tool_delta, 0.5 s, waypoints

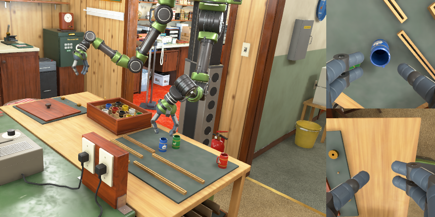R -498 507 1989, 0 100 0, 63 0 78, 30, tips 0 -24 146, 12 23 147, -12 23 147. L 55 569 1291, 0 100 0, -100 0 2, 46, tips 0 32 145, 12 -31 147, -12 -31 147. Base. Camera 675, 3 34 94, 100 -9 0

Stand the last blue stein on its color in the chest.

R500500500500500500499t500500500i500500501m500500500 L499500533500500500499t500500500i500500500m500500500 B500500500
